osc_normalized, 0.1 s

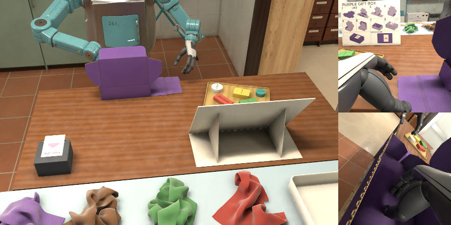R 514 -28 857, 1 0 -100, 25 97 0, 29, tips 16 24 124, 21 67 125, 4 68 125. L 492 274 926, 22 -57 -79, -93 -36 -1, 66, tips 15 -6 124, 21 -87 125, 4 -87 125. Base. Camera 1971 34 1866, -77 10 -63, 13 99 0

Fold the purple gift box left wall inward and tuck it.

[0.000, 0.000, 0.000, 0.000, 0.000, 0.000, 0.73, 0.000, 0.000, 0.000, 0.000, 0.000, 0.000, 0.000, 0.000, 0.000, -0.046, 0.010, -0.029, -0.038, -0.018, 0.014, -0.37, 0.000, 0.000, 0.000, 0.000, 0.000, 0.000, 0.000, 0.000, 0.000, 0.000, 0.000, 0.000]
